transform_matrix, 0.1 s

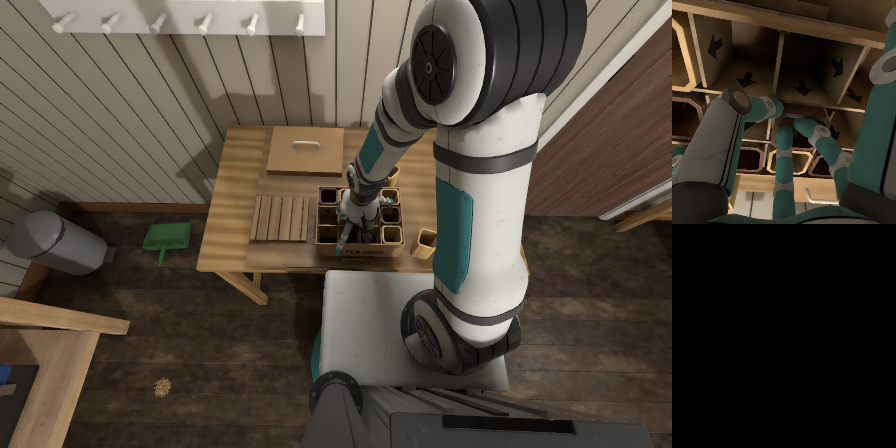R 384 145 119, 6 3 -100, 68 73 6, 20, tips 0 -15 144, 111 -37 130, 11 15 146, -11 16 146, -112 -36 130. Base. Camera 2 190 903, 42 2 -91, 4 -100 0
matrix: -0.730 0.681 0.056 0.384 0.683 0.730 0.032 0.145 -0.019 0.062 -0.998 0.119; gripper: 0.020; thumb: 0.000 -0.015 0.144; index: 0.111 -0.037 0.130; middle: 0.011 0.015 0.146; ring: -0.011 0.016 0.146; little: -0.112 -0.036 0.130
base: 0.000 0.000 0.000

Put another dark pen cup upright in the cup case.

matrix: -0.730 0.681 0.054 0.384 0.683 0.730 0.032 0.146 -0.017 0.060 -0.998 0.117; gripper: 0.041; thumb: 0.000 -0.033 0.149; index: 0.113 -0.037 0.129; middle: 0.016 0.021 0.146; ring: -0.017 0.022 0.147; little: -0.113 -0.036 0.129
